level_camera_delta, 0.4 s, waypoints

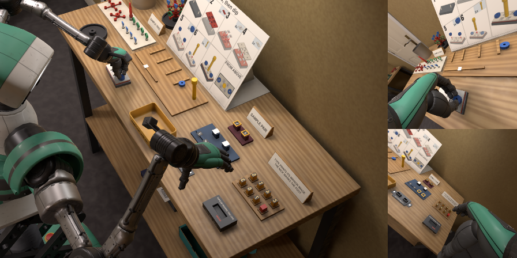R 31 1030 770, 0 100 0, 79 0 61, 96, tips 15 -12 123, 21 106 124, 4 106 125, -13 107 122, -28 104 102. L -245 1246 1372, 0 100 0, -37 0 -93, 7, tips 15 -36 123, 23 -57 124, 6 -59 125, -10 -40 66, -22 -39 59. Base. Camera 1292, 1 75 67, 100 -1 0

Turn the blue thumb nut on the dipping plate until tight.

R501500500 L500516501499554501493t501494498i500503500m500503499r500500499l501500499 B500500500
